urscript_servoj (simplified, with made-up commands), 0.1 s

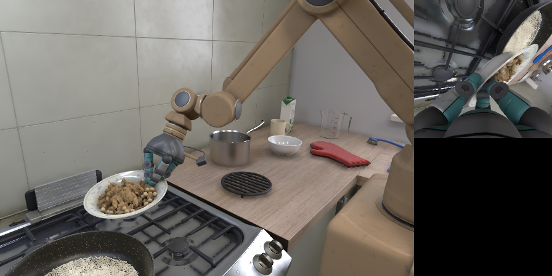R joints -17 44 142 32 80 -75, 571 289 145, 2 55 -83, 1 83 55, 0, tips 0 -14 121, 8 4 119, -8 4 119. Torso joints 232. Camera 11 700 478, 64 -70 -30, -73 -68 2
servoj([-0.3040, 0.7734, 2.4724, 0.5607, 1.3893, -1.3015])
rq_move(254)
set_thumb([0.000, -0.014, 0.121])
set_index([0.008, 0.004, 0.119])
set_middle([-0.008, 0.004, 0.119])
set_torso([0.232])

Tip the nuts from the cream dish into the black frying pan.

servoj([-0.3866, 0.7180, 2.4076, 0.4391, 1.4273, -1.2960])
rq_move(217)
set_thumb([0.000, 0.016, 0.096])
set_index([-0.020, -0.012, 0.083])
set_middle([0.019, -0.012, 0.083])
